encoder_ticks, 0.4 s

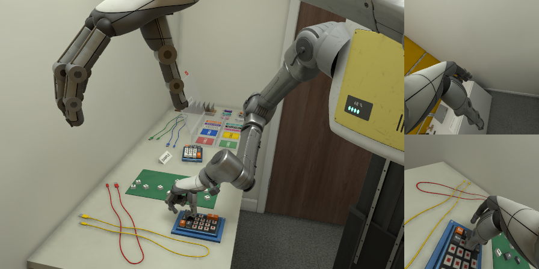R joints -13 48 -43 116 -19 -78 104, 379 -389 42, 6 -4 -100, 70 -71 7, 10, tips 17 32 123, 18 70 124, 7 47 75, -11 44 67. L joints 90 42 -59 106 64 -97 78, 674 35 576, 0 0 -100, -100 0 0, 104, tips 9 10 133, 25 -112 135, 6 -113 135, -11 -113 131. Torso joints 883. Base. Camera 784 388 697, -47 -79 -39, -87 48 7
1905,2590,1555,3372,1836,1157,3229,10,17,32,123,18,70,124,7,47,75,-11,44,67,3070,2522,1378,3257,2775,943,2939,104,9,10,133,25,-112,135,6,-113,135,-11,-113,131,883,0,0,2048

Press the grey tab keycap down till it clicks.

1911,2578,1536,3328,1784,1165,3253,10,16,31,123,18,70,124,7,47,80,-11,43,71,3070,2521,1377,3256,2775,944,2939,104,9,10,133,25,-112,135,6,-113,135,-11,-113,131,883,0,0,2048
